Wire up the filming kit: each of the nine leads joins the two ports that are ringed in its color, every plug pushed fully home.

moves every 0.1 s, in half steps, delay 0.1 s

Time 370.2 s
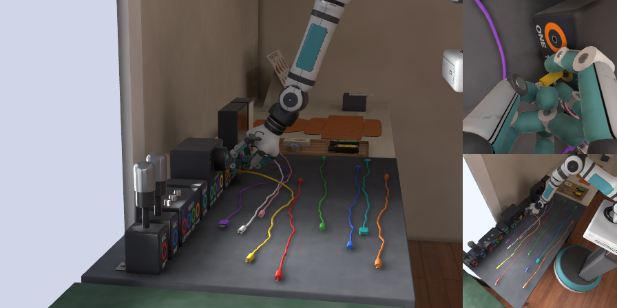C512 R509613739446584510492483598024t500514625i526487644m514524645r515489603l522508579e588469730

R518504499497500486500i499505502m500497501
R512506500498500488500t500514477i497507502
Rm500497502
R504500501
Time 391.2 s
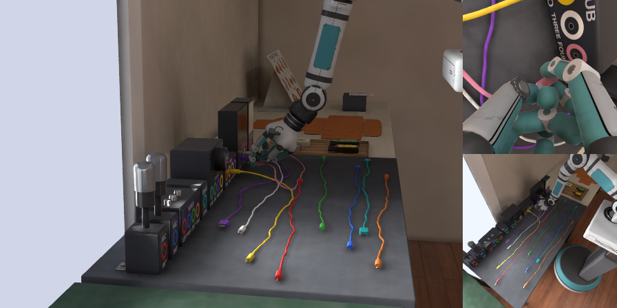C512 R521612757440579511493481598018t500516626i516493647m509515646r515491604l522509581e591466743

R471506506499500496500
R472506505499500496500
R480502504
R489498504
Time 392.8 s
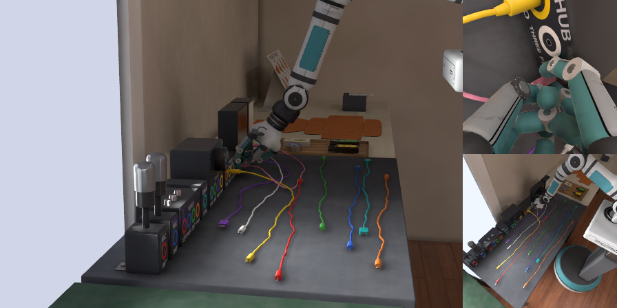C512 R511613759443581511493482598016t500516626i516492647m506513648r515490604l522508580e589470742

R494496503
hold
hold
hold
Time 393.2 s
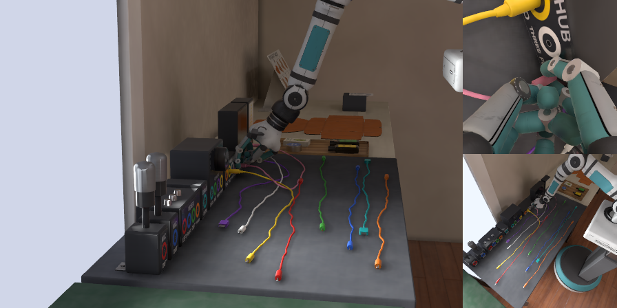C512 R511613759443581511493482598017t500516626i517492648m507513647r515490604l522508580e589470742

R498496502
R502498502
hold
R498496502500500500500
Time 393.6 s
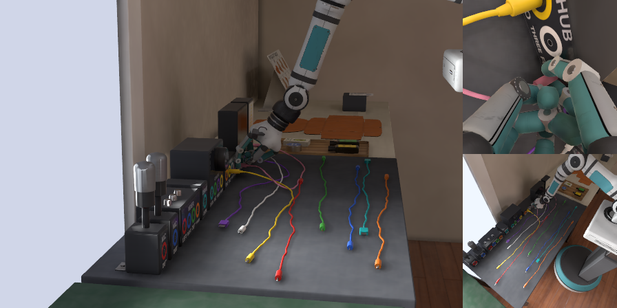C512 R511613758443581511493482598018t500516626i518493649m509514648r515490604l522508580e589470742

hold
hold
Ri505498500m505506500
Ri509497500m506508499
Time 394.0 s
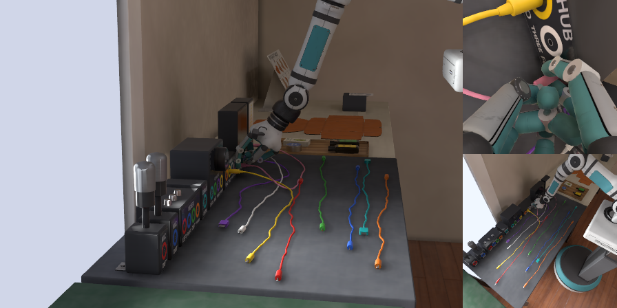C512 R511613759443581511493482598018t500516626i518493649m509514648r515490603l522508580e589470742

Ri511497500m506508499
R500498502i512497501m507510500
Ri512498503m508510503
Ri509500504m507507505
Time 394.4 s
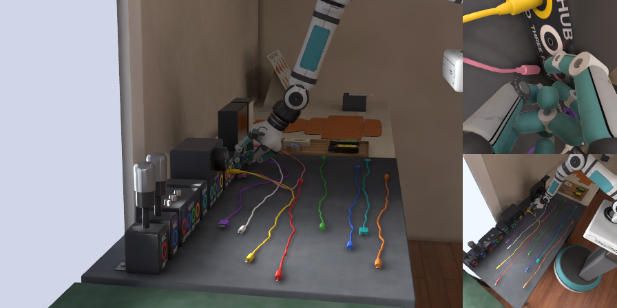C512 R511613759443581511493482598024t500516625i524490647m513522646r515490603l522508580e589470742

hold
hold
hold
hold
R510490498
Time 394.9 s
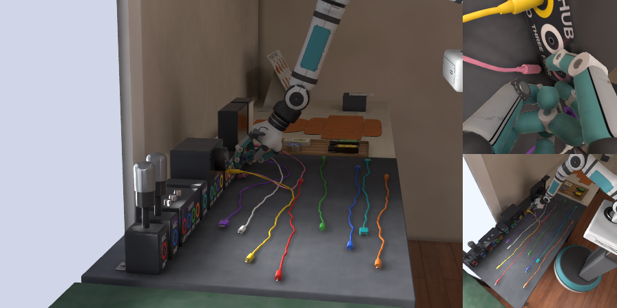C512 R512613759443581511493482598026t500517625i525490649m514524649r515490603l522508580e589470742

R525482493500504502500
R536480487501514504500i493502499m496493499
R537484481501522506500i493501497m495494497
R533486480501528508500i495501497m497496497
